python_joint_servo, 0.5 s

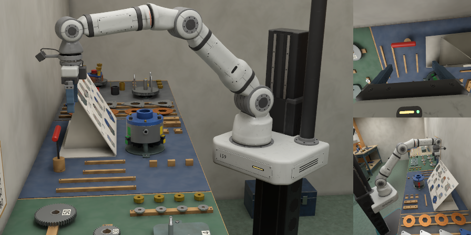R joints 20 40 56 0 83 19, 678 -225 212, 0 -1 -100, -63 -78 1, 108. Torso joints 439. Base. Camera 1477 1013 611, -68 -67 -29, -71 71 1
arm.servo_j([0.346, 0.698, 0.986, -0.008, 1.454, 0.336])
arm.gripper.move(0.108)
torso.move(0.439)
base.move(0.000, 0.000, 0.000)

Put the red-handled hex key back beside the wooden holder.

arm.servo_j([0.346, 0.639, 1.040, -0.008, 1.463, 0.336])
